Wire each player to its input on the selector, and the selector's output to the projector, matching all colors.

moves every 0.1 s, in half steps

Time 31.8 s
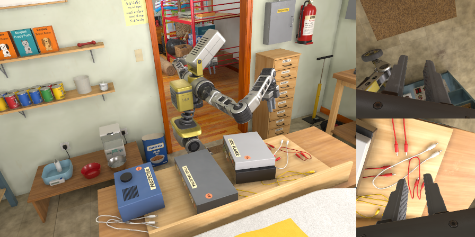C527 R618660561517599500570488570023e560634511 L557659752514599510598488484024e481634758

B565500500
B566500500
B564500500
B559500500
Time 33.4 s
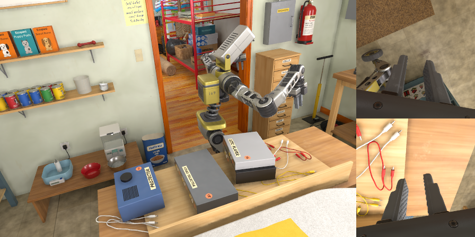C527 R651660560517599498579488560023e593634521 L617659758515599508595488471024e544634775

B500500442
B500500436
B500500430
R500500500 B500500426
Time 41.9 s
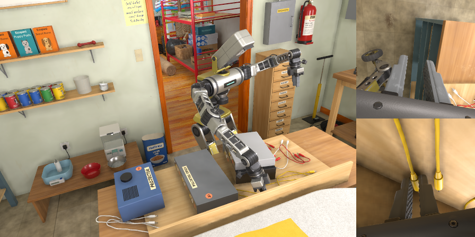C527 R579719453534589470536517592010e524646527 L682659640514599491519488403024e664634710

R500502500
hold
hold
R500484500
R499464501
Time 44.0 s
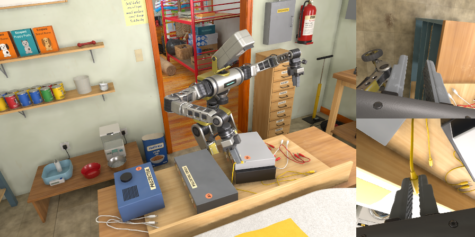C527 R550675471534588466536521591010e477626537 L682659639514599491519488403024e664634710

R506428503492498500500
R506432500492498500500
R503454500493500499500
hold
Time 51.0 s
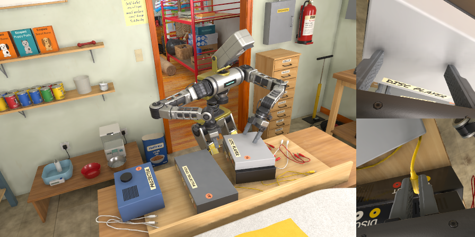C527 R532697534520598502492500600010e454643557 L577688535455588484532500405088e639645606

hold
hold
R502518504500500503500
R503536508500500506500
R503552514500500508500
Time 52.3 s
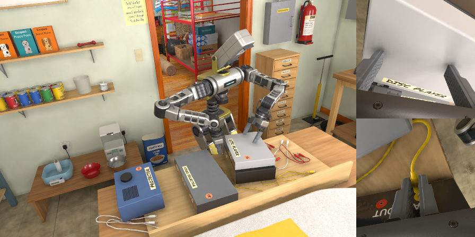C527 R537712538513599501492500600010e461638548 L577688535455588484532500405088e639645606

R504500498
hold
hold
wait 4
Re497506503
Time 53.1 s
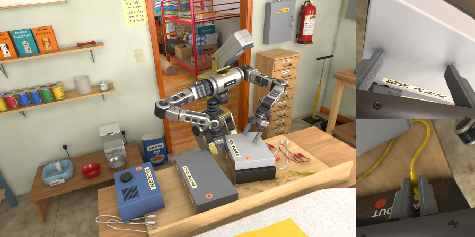C527 R537712538513599501492500600010e462637547 L577688535455588484532500405088e639645606

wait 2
Re501500501
Re501500501
Re501500501
Re501500501
Re499502501
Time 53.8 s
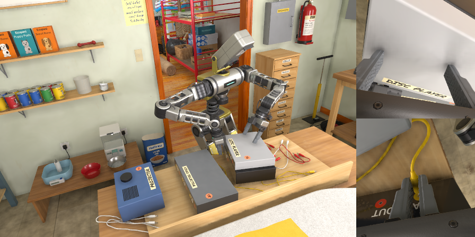C527 R537712538513599501492500600010e462638547 L577688535455588484532500405088e639645606

Re499502501
Re499502501
Re501500501
Re501500501
Re499502501
Re499502501
Re499502501
Re501500501
Re501504501
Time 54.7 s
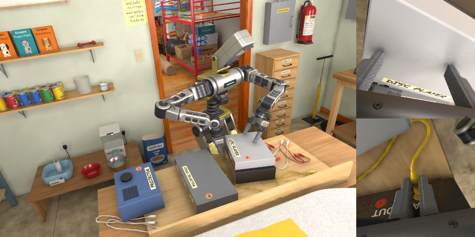C527 R537712538513599501492500600010e462638547 L577688535455588484532500405088e639645606

Re500502503
Re499502501
Re500502503
Re501502501
Re501502501
Re501502501
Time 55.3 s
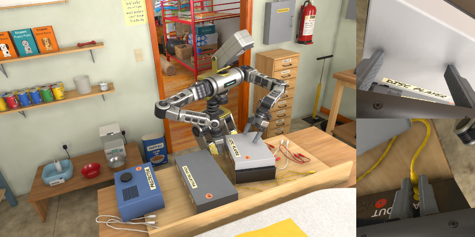C527 R537712538513599501492500600010e462638547 L577688535455588484532500405088e639645606

Re501502501
Re487578523
Re487596529
Re487594526 L501524501
R508500500e495558511
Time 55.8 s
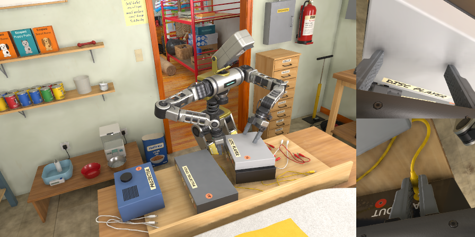C527 R538712538513599501491500600010e462638547 L577688535455588484532500405088e639645606

R517500499e498656537 L499524501e497508500
R521494501e505660535 L494526503
R528498502 L489528503
R527508503505512486500 L489530503
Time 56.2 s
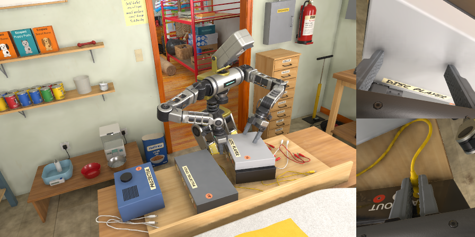C527 R539711538505600499483502599011e465641544 L577688535456588485532500405088e638645605

R527508503506516476500
R518510501509520473500
R499516499509524476500
R497514497508522480500
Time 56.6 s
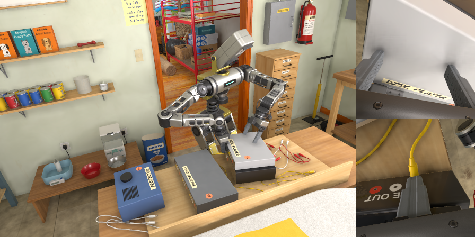C527 R542711538511599500485502599000e465651546 L577688535456589485532500405088e638645605

R497514497
hold
hold
hold
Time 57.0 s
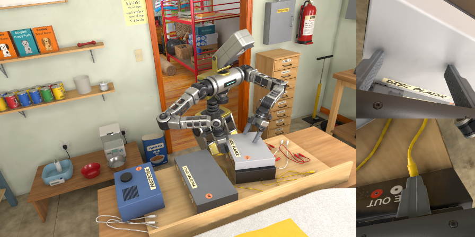C527 R542711538517599501492501600000e462659552 L577688535455588484532500405088e638645605

R500502497500500500500 L500502497500500500500
hold
hold
hold
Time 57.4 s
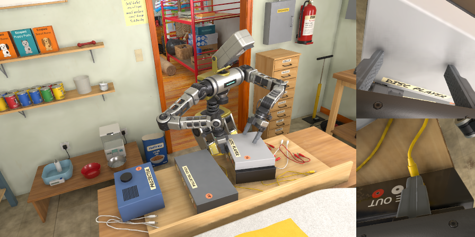C527 R542711538517599500492501600000e462659552 L577688535455588484532500405088e638645605

hold
R500502500500500500524 L501504501
L501508501
L501514501
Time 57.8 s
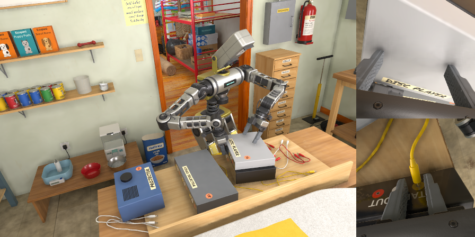C527 R542711538517599500492501600024e462659552 L577688535455588484532500405088e638645605

L501522501
R500500500501500499500 L501526501
R497504500501500493500 L501528501
R493508499502500486500e474464516
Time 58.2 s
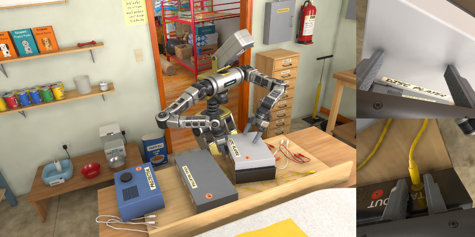C527 R541712538520598501492501600024e461657552 L577688535454587484532500405088e638645605

R493508502504498481500e466486534
R492508500504498479500e465524555
R489510498503500476500e470554573
R486512495502502477500e476556576
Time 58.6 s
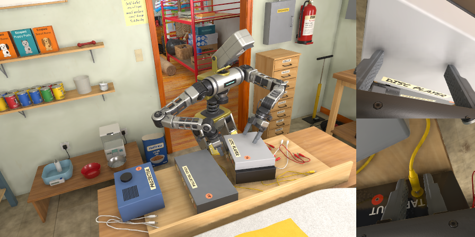C527 R540713538534594503491500600024e454660563 L577688535454587484532500405088e638645605

R489508498501502482500e484540561
R494504500501500490500e493518531
R499502499
hold
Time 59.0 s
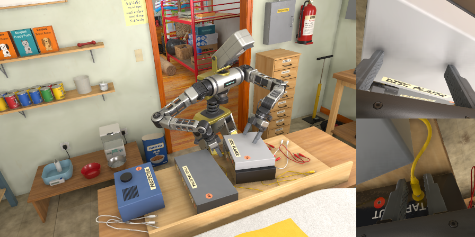C527 R538714538542591504492500600024e452666571 L577688535454587484532500405088e638645605

R500502497500500500476
hold
hold
hold
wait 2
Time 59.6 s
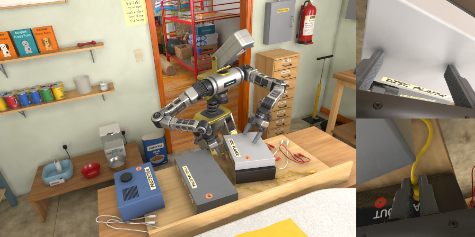C527 R538714538542591503492500600010e452666571 L577688535454587484532500405088e638645605

R501500501500500506500
R500500500500500511500
hold
hold
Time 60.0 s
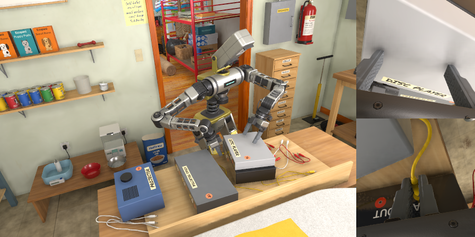C527 R538714538538593503492500600010e453664568 L577688535454587484532500405088e638645605

hold
R510502501 L499528501
R516502501
R520502502 L494530503
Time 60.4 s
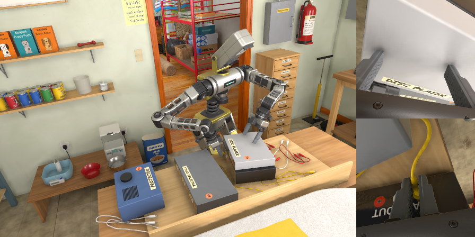C527 R539714538537593503492500600010e453663566 L577688535454587484532500405088e638645605

R523504502 L490532505
R521504504501498493500
R514506502501498490500
R514504502502500489500
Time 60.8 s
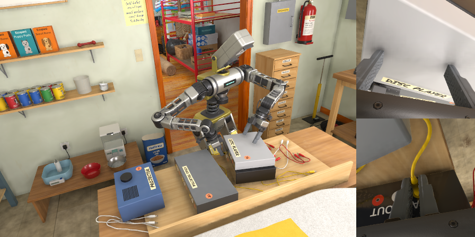C527 R540714538539592503492500600010e453663566 L577688535455588484532500405088e638645605

R514504502
R514502502500498497500
R514500502500498503500e506480476
R514500502500500508500
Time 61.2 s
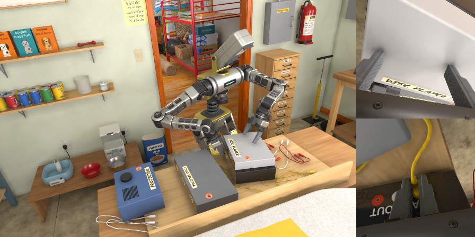C527 R540714538536593503492500600010e454662564 L577688535455588484532500405088e638645605

R514500502499500507500
R513498501500498503500
R513498501500498500500
R514500502501500496500
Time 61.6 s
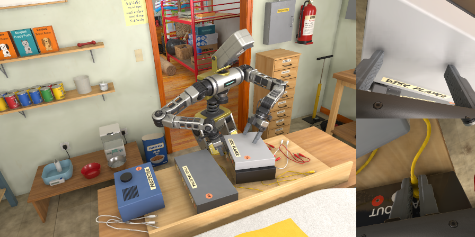C527 R540714538531595503492500600010e455658560 L577688535455588484532500405088e638645605

R514500502501500490500
R514502502501498487500
R514502502501498487500
hold
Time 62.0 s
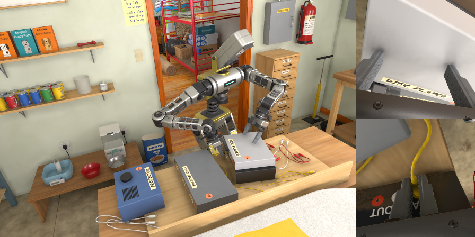C527 R540714538535594503492500600010e454660563 L577688535455588484532500405088e638645605

R517500502
hold
hold
R507502501 L496532504
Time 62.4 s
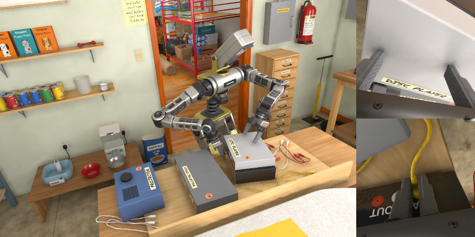C527 R540714538535594503492500600010e454660563 L577688535455588484532500405088e638645605

R499502501 L500530506
R497502500
R497502500
R494502500 L502532504
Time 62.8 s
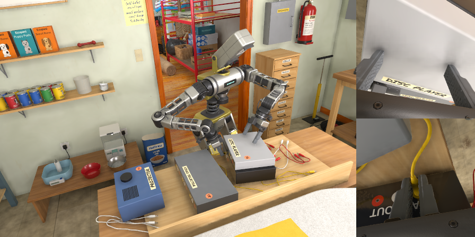C527 R540714538538593503492500600010e453662565 L577688535453587484532500405088e639645606

hold
hold
R503502500 L496532504
R510502501 L490532505
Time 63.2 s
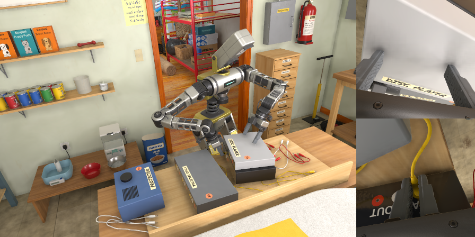C527 R540714538537593503492500600010e453662565 L577688535454587484532500405088e638645606

R510504501501500496500
R511506502501500490500 L490532505
R511506502502500489500
hold
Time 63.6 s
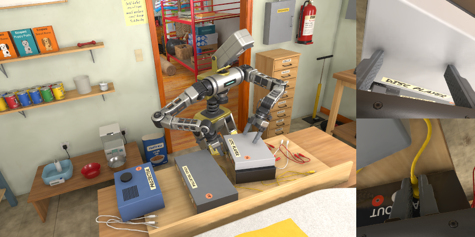C527 R540714538540592503492500600010e453663566 L577688535454588484532500405088e638645605

R511504502501498499500
R511502502500498506500
R511502502500500508500
R511502502499500507500
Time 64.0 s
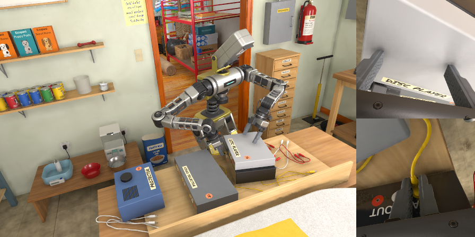C527 R540714538534594503492500600010e454660563 L577688535455588484532500405088e638645605

R510502501499500504500e506478476
R510500501501498501500
R511502502501498496500
R511502502501498490500
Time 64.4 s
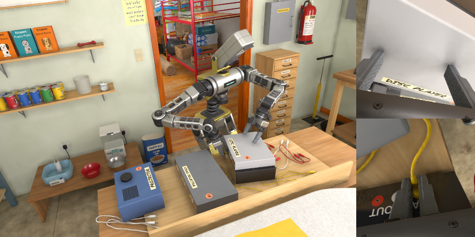C527 R540714538533594503492500600010e455658560 L577688535455588484532500405088e638645605

R511504502501500490500
R511504502501500490500
R514504502
R517502502
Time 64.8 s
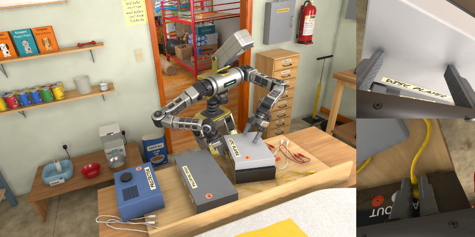C527 R540714538535594502492500600010e454660563 L577688535455588484532500405088e638645605

hold
hold
R507504501 L496532504
R499504501 L500530506
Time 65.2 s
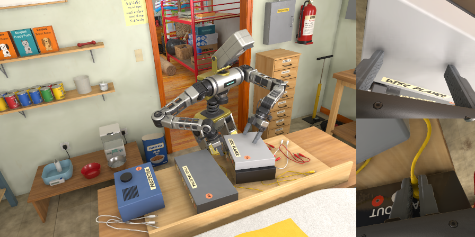C527 R540714538536593503492500600010e454660563 L577688535454587484532500405088e638645605

R497504500
hold
R496504499 L502532504
hold
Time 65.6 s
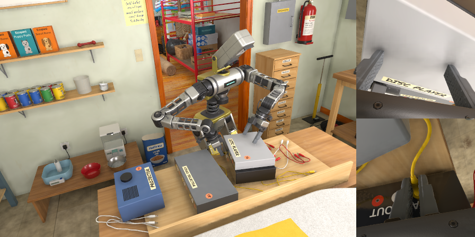C527 R540714538538593503492500600010e453661565 L577688535453587484532500405088e639646606

hold
R494504500503500500514
hold
R499500499
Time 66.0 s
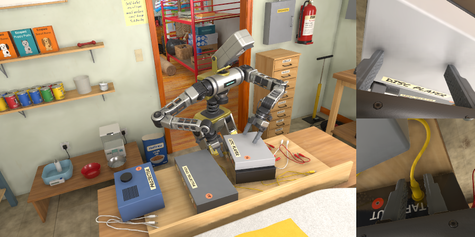C527 R539714538538593504492499600024e453662566 L577688535453587484532500405088e639646606

R503500497
R503496497500498500500
R494478497
R487458496500494500500
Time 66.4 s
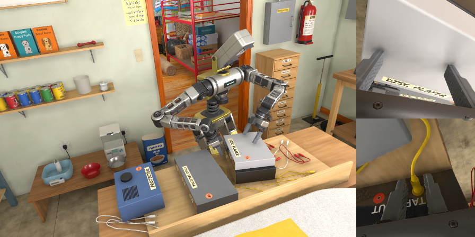C527 R539711538538593504491499600024e453661566 L577688535453587484532500405088e639646606

R484452496500470503500
R487456493500444503500 L502532504
R490462490500428506500
R488468489500422506500e522424438
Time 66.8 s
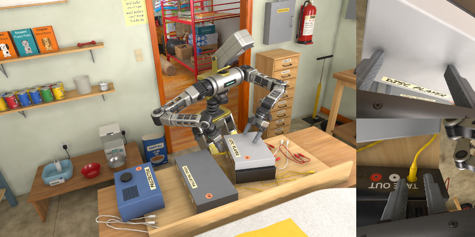C527 R536703537532593516458499591024e454655560 L577688535453587484532500405088e639646606

R488470489500420506500e522408441
R488470489499420504500
R488472486497420506500
R487470485499418507500
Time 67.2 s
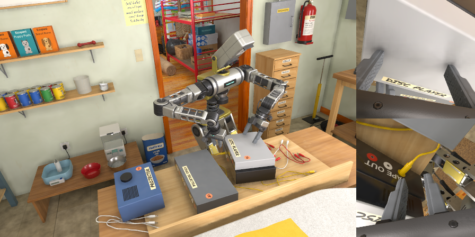C527 R533695535511595530411496546024e461635548 L577688535453587484532500405088e639646606

R487470485497418509500
R487472482496418507500
R487472482496418507500e542454479
R488470481496418507500
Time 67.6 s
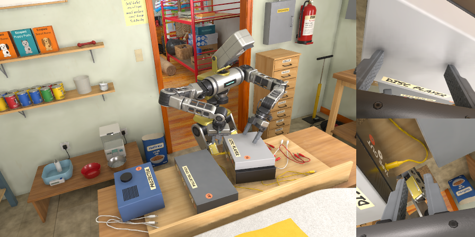C527 R530688532488596527401491487024e471619542 L577688535453587484532500405087e639646606

R487470479495418506500
R489472476493418504500
R489472476492418503500
R492470476492418503500
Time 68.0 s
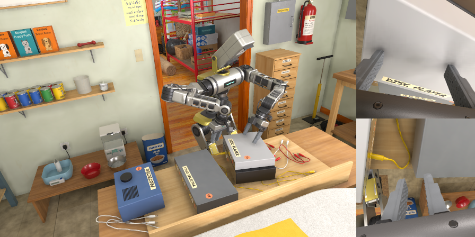C527 R528682527473596509426486434024e475613541 L577688535453587484532500405087e639646606

R494470475492420503500e490496507
R494470475492420500500e482510510
R495472476493420499500e471520514
R498470476491418497500
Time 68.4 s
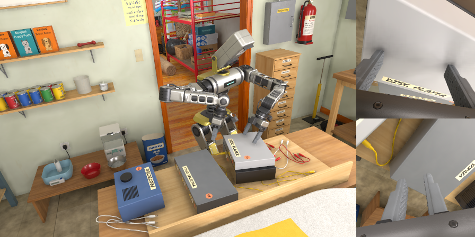C527 R527675522475596486476480405024e471614543 L577688535453587484532500405087e639646606

R501470476493418496500
R499472477496420496500
R499472480500420497500
R501472482504420498500
